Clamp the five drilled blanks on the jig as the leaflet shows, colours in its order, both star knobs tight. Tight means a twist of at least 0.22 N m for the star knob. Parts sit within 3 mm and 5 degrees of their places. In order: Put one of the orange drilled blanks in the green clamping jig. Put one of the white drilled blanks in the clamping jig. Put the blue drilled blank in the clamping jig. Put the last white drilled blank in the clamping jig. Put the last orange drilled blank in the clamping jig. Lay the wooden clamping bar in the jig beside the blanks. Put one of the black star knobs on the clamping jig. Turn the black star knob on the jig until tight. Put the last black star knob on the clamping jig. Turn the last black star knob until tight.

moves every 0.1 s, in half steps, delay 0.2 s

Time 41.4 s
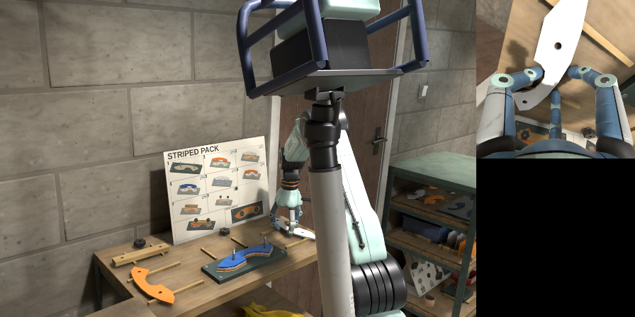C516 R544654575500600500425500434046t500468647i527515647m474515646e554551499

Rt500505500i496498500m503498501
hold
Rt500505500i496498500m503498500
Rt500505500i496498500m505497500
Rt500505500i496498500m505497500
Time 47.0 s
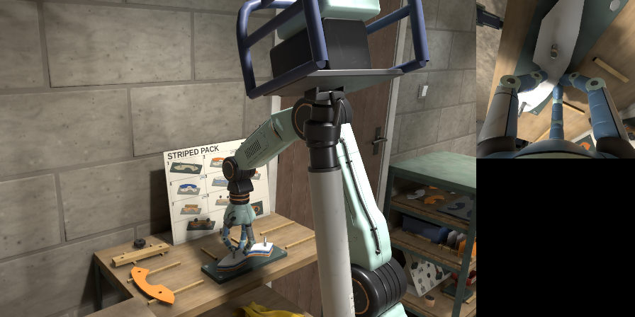C516 R504649527503600495435506576016t500478646i510509643m492509643e548539474

R500498500t500500499i508501502m492501502
Rt500491500i516506503m483506503
Rt500489500i518507503m481507503
Rt500489500i515507502m483507502
Rt500493500i507504501m492503501
R500498500t500498501
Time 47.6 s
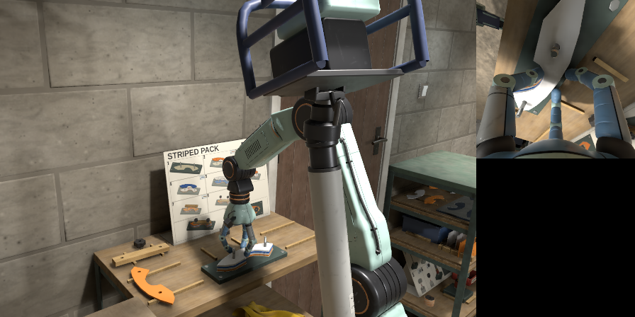C516 R504649527503600495435506576046t500468646i526515646m474516646e548539473

R500486500
R497468498500498500500t500501500
R487444490506490506500t500501500
R474430480514480513500
R454438464527464525500
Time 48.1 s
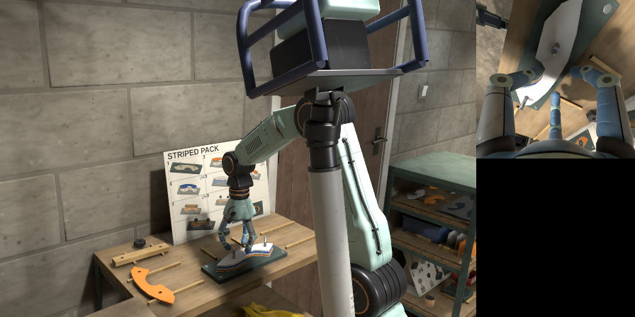C516 R503642526502600497433504574052t500466647i529517646m471517647e551537470

R433458449537450536500
R421478440542442539500
R416496437543440537500
R415510436537440528500
R415516439528440516500
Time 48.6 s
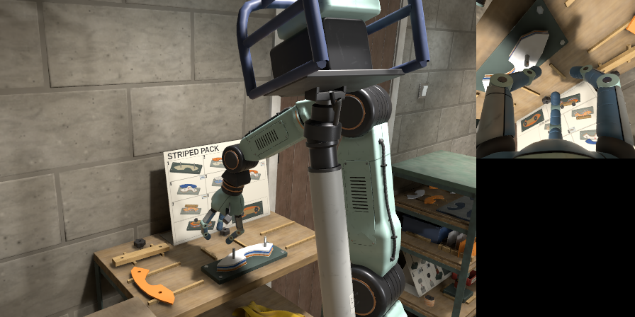C516 R484632513468592523413462531051t500466647i529517646m471517647e565532455

R410526440519440499500
R408534439511440481500
R405538440502440464500
R406538443495440453500
R409536445491440448500
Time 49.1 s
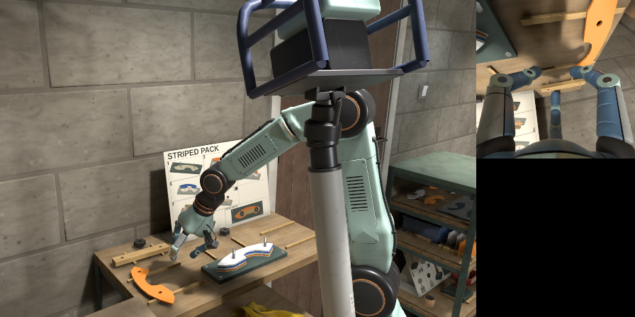C516 R460639497464592516409469475051t500466647i529517646m471517647e552535461

R416534449490444450500
R437526461492458463500
R461518475494474478500
R484508488496488491500
R495502497
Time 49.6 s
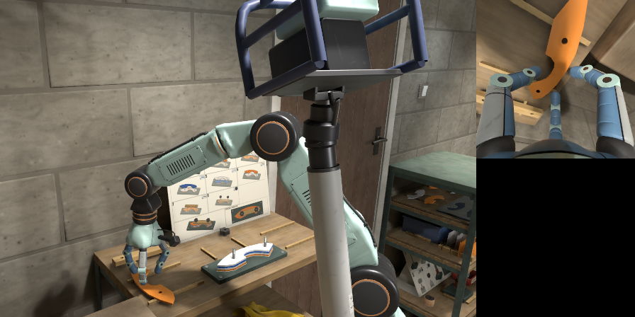C516 R442646484499600501422499438051t500466647i529517646m471517647e521551467

R500500500500500500500
hold
R500502500
R496508500
R494516499
R497522498
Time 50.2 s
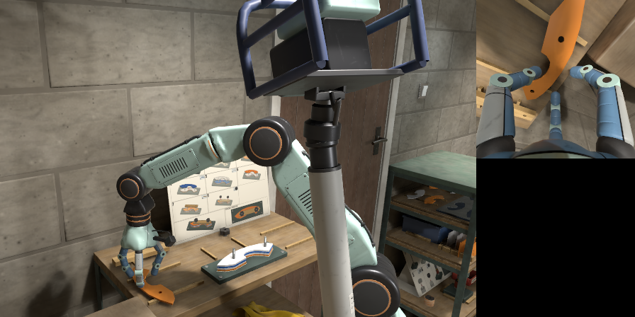C516 R441647484500600500423500436051t500466647i529517646m471517647e519552467

R498526499
R500524500
R500520500
hold
hold
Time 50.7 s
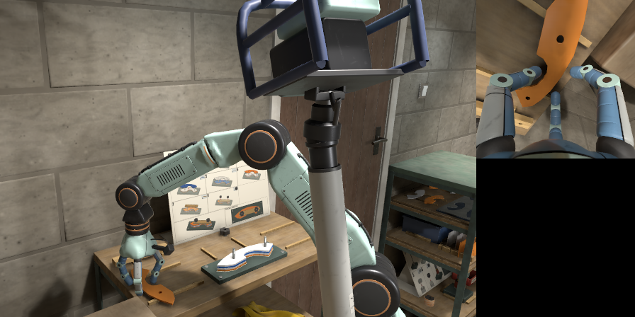C516 R440654484500600500423500436051t500466647i529517646m471517647e517554467

R500500500
hold
Rt500506500i496498500m505498500
hold
Rt500506500i496498500m505498500
Rt500506500i497497500m504497500
Rt500506500i497497500m504497500
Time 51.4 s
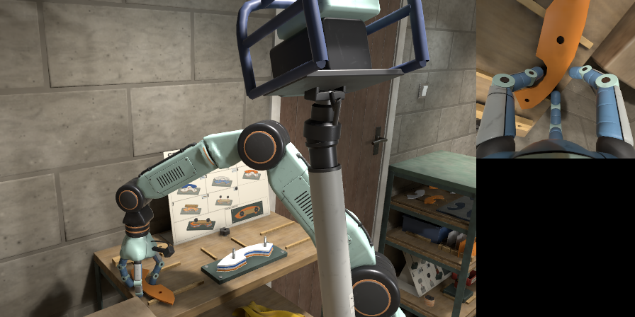C516 R440654484500600500423500436042t500472647i525515646m475515647e517554467

Rt500506500i497498500m504497500
Rt500500499i496498501m500499500
Rt500504498i497498499m504497498
Rt500509496i491494496m510493495
Rt500515495i487492493m516490493
R502498501t500515494i487491493m515490493
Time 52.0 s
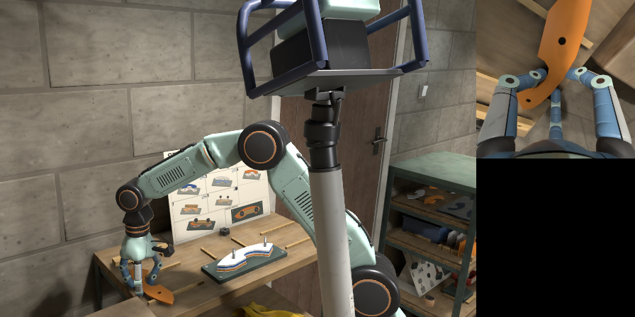C516 R440654484500600500423500436034t500476647i522513647m478513646e517554467

R512486507t500515494i490491495m510490495
R525468517i495490497m504490497
R546442532i496490497m502490497
R566424546500506500500i497489497m502489497
R576428552500524500500
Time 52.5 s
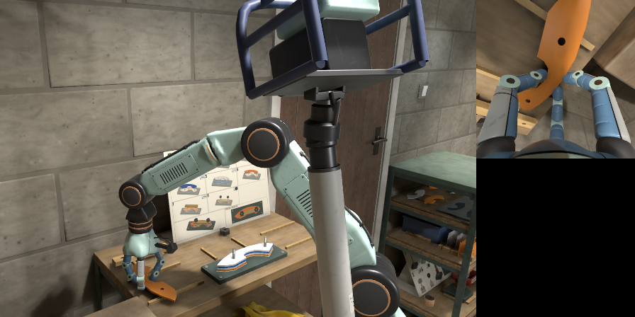C516 R444649486500600500423500436024t500477647i515512644m487512644e523549468

R580446554501540498500
R580472554499554497500i497489496m502489497
R582490555499566497500
R582498555501570498500t500516493i498489497m501488497
R580500554501568498500
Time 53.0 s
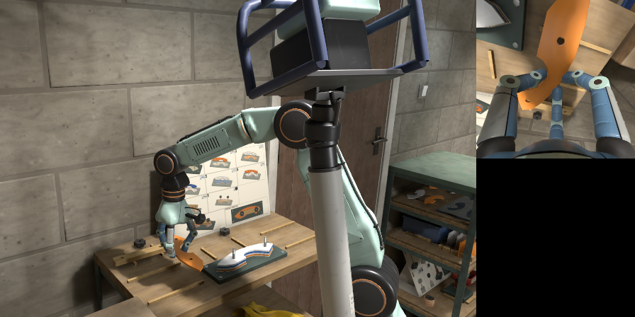C516 R465635500500600500406500466024t500476647i515511644m487511644e540540468

R578500553500568500500m500489498
R580500554500570500500
R580500554501568498500i499489498m499489498
R580502554499568497500
R578506553499566497500
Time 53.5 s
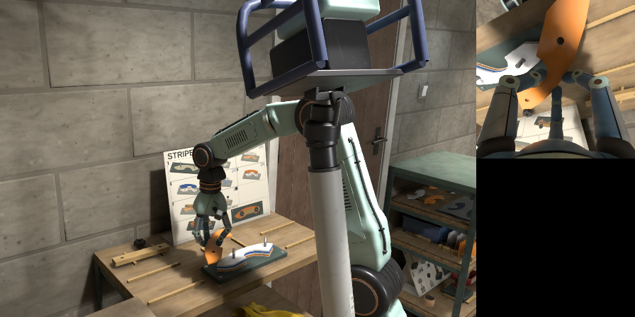C516 R487635515499600499405499530025t500476647i516511644m486510644e551536466

R571508549501560498500
R553508536501546498500
R534506522501530498500
R515502511501514498500
hold
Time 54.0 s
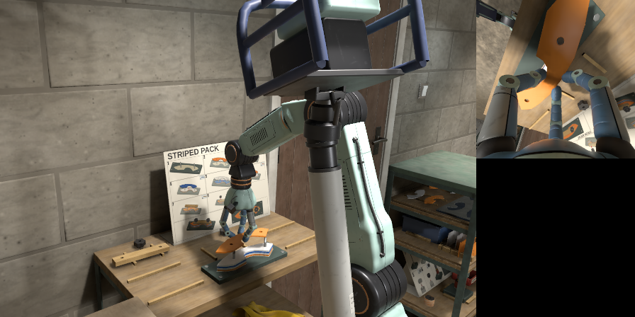C516 R505637527499600499433500575025t500475647i516510645m486510644e554536467

R500500500
hold
hold
R499504497t500518492i499489497
R499508497497498501500
R500510500
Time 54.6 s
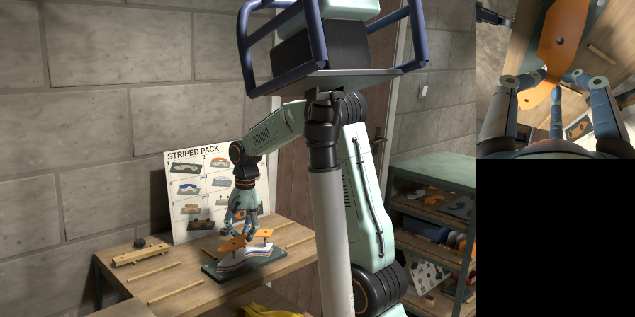C516 R507637528500600499436500577025t500475647i516510645m486510644e554536467

R500510500499500502500
R500508500
R500508500
hold
hold
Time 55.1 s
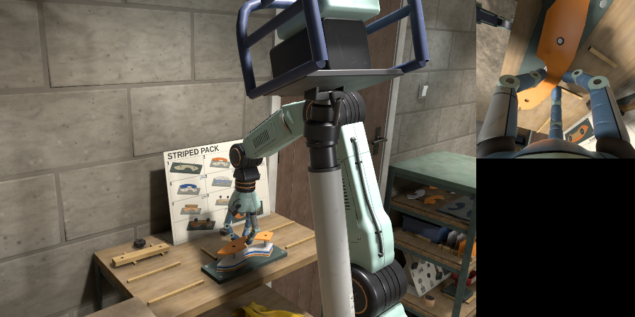C516 R507640528499600498436500577025t500476647i516510645m486510644e553536468

hold
R500506500
R500512500
R500518500
R500522500
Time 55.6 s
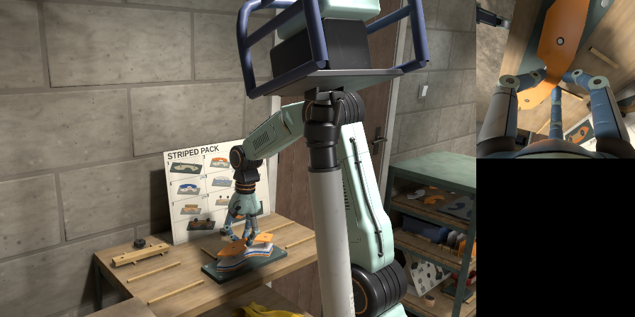C516 R507642528499600498436501577025t500476647i516510645m486510644e553536469

R500522500
R500520500
R500514500
R500508500
R500504500
